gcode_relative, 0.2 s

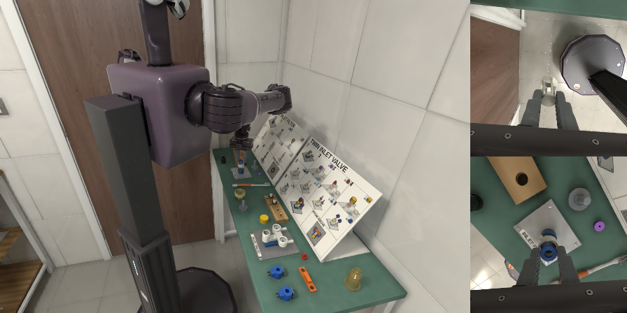R 476 46 84, 0 0 -100, 40 -92 0, 23. L 306 242 176, 0 0 -100, -58 -81 0, 19. Base. Camera -348 -632 701, 66 57 -49, 66 -75 0

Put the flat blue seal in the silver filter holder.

T1 G91 G1 X0.7 Y-0.4 Z-4.5 A0.0 B0.0 C0.0 S20.3
T2 G91 G1 X-0.5 Y-0.1 Z0.1 A0.0 B0.0 C0.0 S0.3
